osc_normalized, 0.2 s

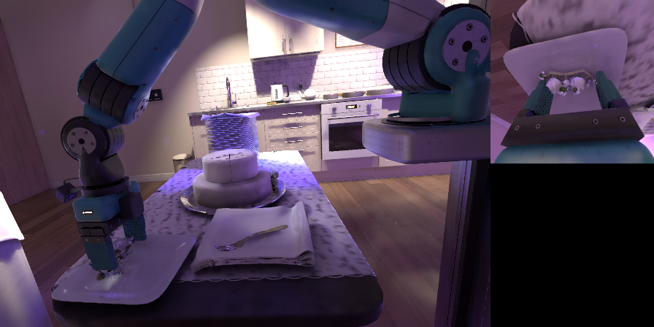R 752 -34 41, 0 0 -100, -10 -99 0, 73. Camera 492 341 266, 9 -96 -25, -99 -7 -9

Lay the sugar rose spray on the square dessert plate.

[0.002, 0.000, -0.022, 0.000, 0.000, 0.000, -0.54]
